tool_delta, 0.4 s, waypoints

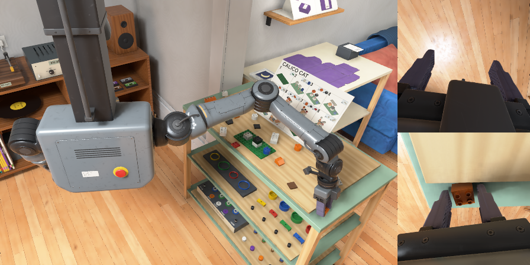R 499 954 745, 14 98 -14, 72 0 70, 44. L -535 1153 1300, 0 100 0, 99 0 12, 94. Base. Camera 1755, 2 62 78, 100 -2 0

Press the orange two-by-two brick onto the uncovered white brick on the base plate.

R500500500500500500478 L500500500 B500500500
